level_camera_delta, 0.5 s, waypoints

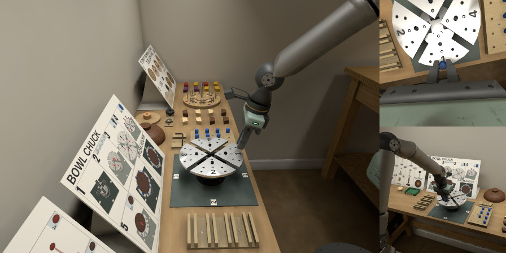R 151 422 622, -25 97 3, 13 1 99, 15. Base. Camera 556, -1 50 87, 100 2 0

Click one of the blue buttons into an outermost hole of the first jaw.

R493515467500495500486 B500500500
